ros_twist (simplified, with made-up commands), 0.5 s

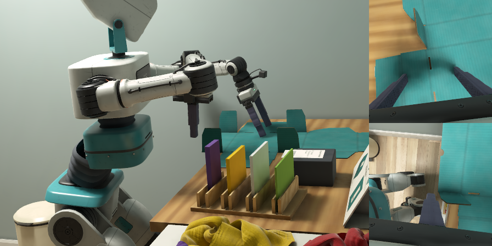R 276 96 71, -6 9 -99, 97 -22 -8, 0. L 514 329 20, 36 -2 -93, -15 -99 -3, 127. Base. Camera 558 -1783 552, -16 96 -23, 99 14 -8

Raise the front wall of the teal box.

right_twist: {linear: {x: 0.055, y: -0.007, z: 0.023}, angular: {x: 0.00, y: 0.01, z: 0.13}}
right_gripper: {position: 0.000}
left_twist: {linear: {x: 0.001, y: -0.001, z: -0.011}, angular: {x: 0.00, y: 0.00, z: 0.00}}
left_gripper: {position: 0.128}
cmd_vel: {linear: {x: 0.000, y: 0.000}, angular: {z: 0.000}}
